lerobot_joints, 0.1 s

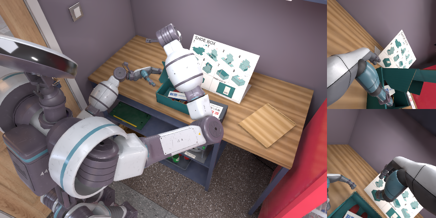R joints 76 21 -44 107 34 -90 32, 762 21 1185, 20 2 -98, 91 37 19, 44, tips 21 26 153, 30 90 154, 5 90 155. L joints 28 13 2 97 72 -58 38, 729 116 961, 8 -99 -13, -97 -10 21, 119, tips 21 17 150, 30 -133 152, 5 -133 153. Torso joints 524. Base. Camera -82 -587 1953, 49 42 -77, 60 -80 -6
{"right_j1.pos": 75.7, "right_j2.pos": 21.2, "right_j3.pos": -44.1, "right_j4.pos": 106.9, "right_j5.pos": 33.7, "right_j6.pos": -90.0, "right_j7.pos": 31.8, "right_grip.pos": 37, "right_thumb_x.pos": 21.0, "right_thumb_y.pos": 25.7, "right_thumb_z.pos": 153.0, "right_index_x.pos": 30.2, "right_index_y.pos": 89.7, "right_index_z.pos": 154.5, "right_middle_x.pos": 5.3, "right_middle_y.pos": 89.8, "right_middle_z.pos": 154.5, "left_j1.pos": 27.7, "left_j2.pos": 12.7, "left_j3.pos": 1.6, "left_j4.pos": 97.4, "left_j5.pos": 72.2, "left_j6.pos": -57.6, "left_j7.pos": 38.4, "left_grip.pos": 100, "left_thumb_x.pos": 21.2, "left_thumb_y.pos": 17.1, "left_thumb_z.pos": 150.2, "left_index_x.pos": 29.8, "left_index_y.pos": -132.8, "left_index_z.pos": 152.0, "left_middle_x.pos": 5.5, "left_middle_y.pos": -133.3, "left_middle_z.pos": 152.7, "t1.pos": 523.9, "forward.pos": 0.0, "left.pos": 0.0, "turn_left.pos": 0.0}

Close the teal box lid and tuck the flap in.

{"right_j1.pos": 74.2, "right_j2.pos": 21.8, "right_j3.pos": -44.6, "right_j4.pos": 107.9, "right_j5.pos": 32.9, "right_j6.pos": -89.2, "right_j7.pos": 32.2, "right_grip.pos": 37, "right_thumb_x.pos": 21.2, "right_thumb_y.pos": 25.4, "right_thumb_z.pos": 153.0, "right_index_x.pos": 30.2, "right_index_y.pos": 89.7, "right_index_z.pos": 154.5, "right_middle_x.pos": 5.3, "right_middle_y.pos": 89.9, "right_middle_z.pos": 154.5, "left_j1.pos": 27.7, "left_j2.pos": 12.4, "left_j3.pos": -0.3, "left_j4.pos": 97.1, "left_j5.pos": 71.5, "left_j6.pos": -55.7, "left_j7.pos": 38.7, "left_grip.pos": 100, "left_thumb_x.pos": 21.1, "left_thumb_y.pos": 17.3, "left_thumb_z.pos": 150.1, "left_index_x.pos": 29.7, "left_index_y.pos": -133.0, "left_index_z.pos": 151.9, "left_middle_x.pos": 5.6, "left_middle_y.pos": -133.0, "left_middle_z.pos": 152.6, "t1.pos": 524.0, "forward.pos": -0.2, "left.pos": 0.0, "turn_left.pos": 0.0}
